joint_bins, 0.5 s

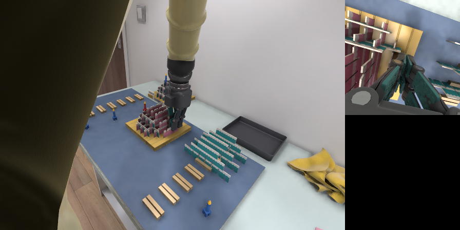R joints 142 4 7 104 -12 -40 44, 745 -192 862, 0 0 -100, -53 -85 0, 1. Torso joints 505. Camera 232 -288 1229, 83 18 -53, 25 -97 6

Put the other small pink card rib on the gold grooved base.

127 128 128 128 128 129 128 37 128
